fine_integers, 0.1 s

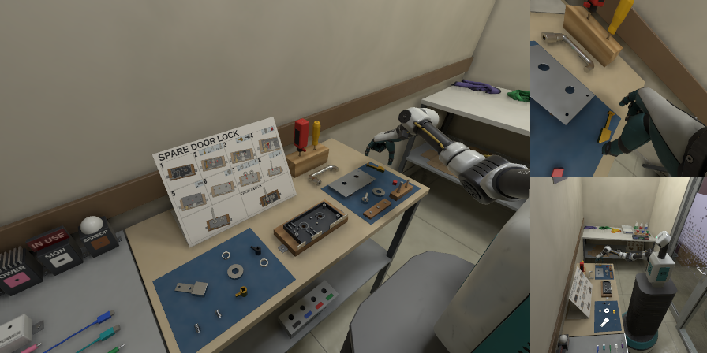R 536 -549 859, 0 0 -100, 99 17 0, 57, tips 15 -2 125, 15 96 125, 6 44 74, -10 40 66, -21 39 60. Base. Camera 77 325 1452, 66 -44 -61, -58 -82 -3
53614,-54892,85899,-20214,-23998,1,5704,1523,-213,12478,1472,9605,12529,592,4377,7388,-981,4026,6584,-2143,3896,5951,0,0,0

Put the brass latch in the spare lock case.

53628,-54892,85674,-20219,-24006,0,5722,1523,-233,12474,1550,9629,12565,594,4378,7398,-986,4030,6590,-2123,3895,5960,5,-1,-1
